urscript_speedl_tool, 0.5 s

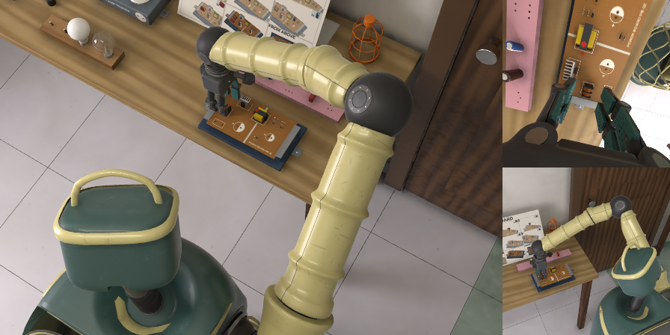R -139 1476 864, 0 100 -1, -53 -1 -85, 45. Camera 2360, -4 91 42, 100 5 0

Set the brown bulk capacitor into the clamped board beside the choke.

speedl(in_tool([-0.013, -0.145, -0.030, 0.00, 0.01, 0.24]), a=5)
rq_move(147)
